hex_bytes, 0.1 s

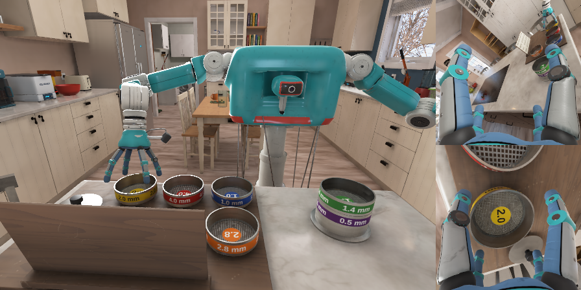R -229 300 557, -1 95 -30, -73 -21 -65, 126, tips 0 -73 123, 72 0 124, 0 72 123, -72 0 123. L 635 36 546, -91 9 -40, -40 3 91, 126, tips 0 73 123, 73 0 123, 0 -73 123, -73 0 123. Base. Camera 375, 0 35 94, 100 0 0

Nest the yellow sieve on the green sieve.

7EF7EF869800800800000800800800800800800800800800800800800800800800800800800000800800800800800800800800800800800800800800800
